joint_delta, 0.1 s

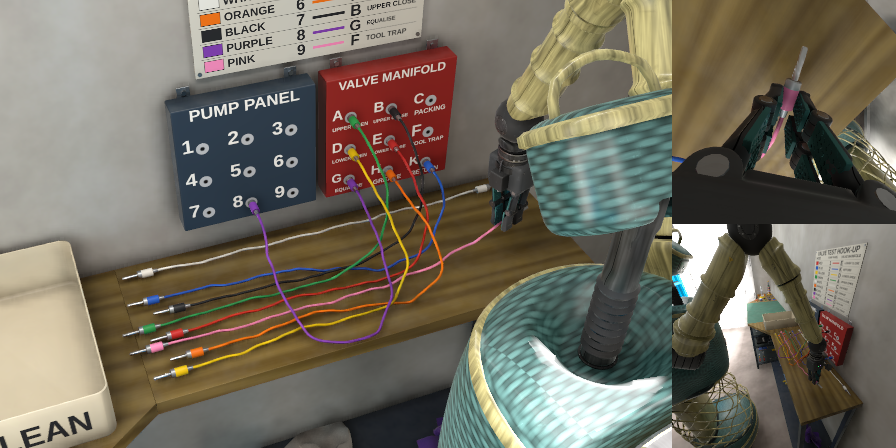R joints 146 13 -12 118 -15 -26 77, 621 -404 890, 0 -5 -100, -99 -16 1, 14. Torso joints 589. Base. Camera -369 601 2007, 65 -40 -64, -52 -86 1

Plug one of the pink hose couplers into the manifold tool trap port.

R519518518489454472453486 B500500500
